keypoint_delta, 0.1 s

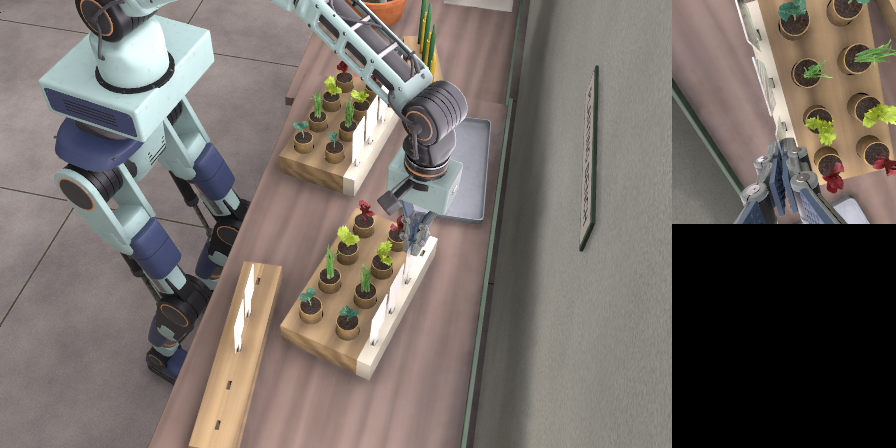R 128 929 719, -1 100 0, -89 -1 46, 0. Camera 1091, 0 77 63, 100 0 0

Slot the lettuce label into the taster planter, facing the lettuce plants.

R503510499493500503501500499
